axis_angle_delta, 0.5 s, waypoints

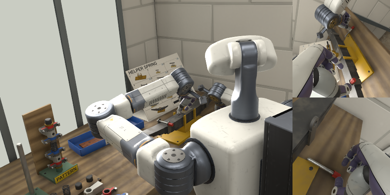R 618 -446 834, 20 5 -98, 25 -97 0, 14, tips 17 26 107, 17 67 108, 6 44 75, -10 40 66, -21 39 60. L 500 -132 1017, 44 13 -89, -29 96 -1, 22, tips 15 -21 125, 15 -73 126, 7 -44 74, -10 -40 66, -22 -39 59. Base. Camera -501 608 1598, 80 -46 -38, -52 -85 -9

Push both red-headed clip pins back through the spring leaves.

right position: 0.0 -0.2 -4.0; rotation: -0.04 0.02 -1.00 0.5; gripper: 1.4; thumb: 0.0 0.1 0.0; index: 0.0 0.0 0.0; middle: 0.0 0.0 -0.1; ring: 0.0 0.0 0.0; little: 0.0 0.0 -0.1
left gripper: 2.2; thumb: 0.0 0.0 0.0; index: 0.0 0.0 0.0; middle: 0.0 0.0 0.0; ring: 0.0 0.0 0.0; little: 0.0 0.0 0.0
base: 0.0 0.0 0.0
